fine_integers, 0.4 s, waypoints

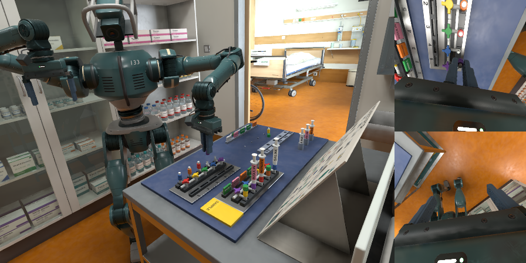R 361 -208 312, 0 0 -100, 0 -100 0, 110. L 481 270 97, 0 0 -100, -90 -44 0, 12. Base. Camera 1207 87 465, -91 19 -37, 23 97 -7
36124,-20781,31219,31413,2,12,11000,48130,27023,9720,26654,-16583,0,1223,0,0,0

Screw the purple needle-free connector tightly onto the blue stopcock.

36112,-20790,31217,31416,3,4,11000,49187,26423,8504,27277,-15531,-26,1037,6,29,1
